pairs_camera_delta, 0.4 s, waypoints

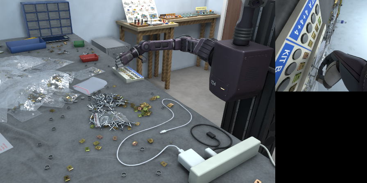R -126 -146 1308, -81 36 46, -30 43 -85, 0, tips 15 32 90, 16 44 92, 5 38 54, -8 35 48, -18 35 44. Base. Camera 512, 1 -89 -45

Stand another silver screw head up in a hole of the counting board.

position x=+7 y=+8 z=+2 thumb thumb_x=+1 thumb_y=+4 thumb_z=-2 index index_x=+1 index_y=-4 index_z=-2 middle middle_x=+0 middle_y=-1 middle_z=-1 ring ring_x=+0 ring_y=-1 ring_z=+0 little little_x=+0 little_y=+0 little_z=+0 | base forward=+0 left=+0 turn_left=+0.0
